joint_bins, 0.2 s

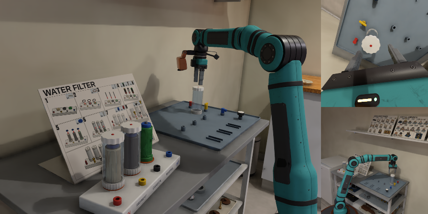R joints 34 13 79 1 88 -79, 667 -411 184, 0 1 -100, -70 71 1, 75. Camera 10 891 461, 54 -79 -28, -82 -57 4

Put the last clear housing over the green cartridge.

129 130 127 128 127 127 174
